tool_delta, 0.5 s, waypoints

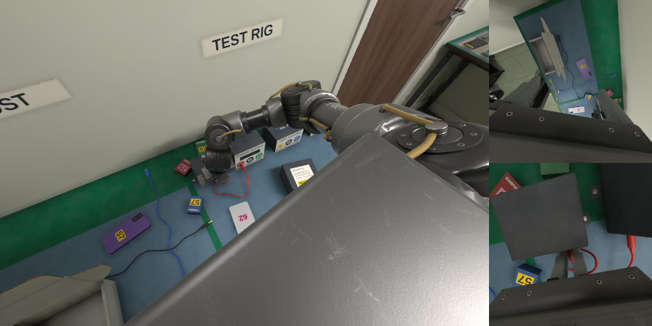R -101 727 411, -12 97 23, 88 -1 48, 11. L -485 288 94, 0 100 0, 4 0 100, 110. Base. Camera 770, 0 84 55, 100 0 0

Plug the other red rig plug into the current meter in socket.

R500500500502500501515 L500501501 B500500500
